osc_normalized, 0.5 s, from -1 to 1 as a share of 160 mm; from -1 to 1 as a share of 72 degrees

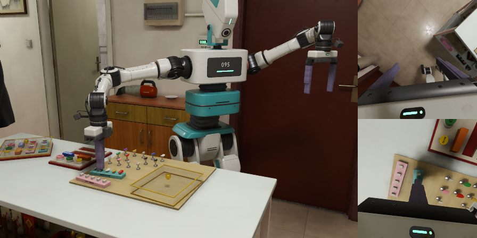R 307 -671 45, 0 -1 -100, -72 70 -1, 0. L 518 238 313, 0 0 -100, 0 -100 0, 128. Base. Camera 1498 -921 538, -87 43 -25, 44 90 0

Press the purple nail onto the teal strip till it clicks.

[-0.002, -0.001, 0.097, 0.001, 0.000, 0.002, 1.00, 0.000, 0.000, 0.000, 0.000, 0.000, 0.000, -1.00, 0.001, 0.000, 0.001]
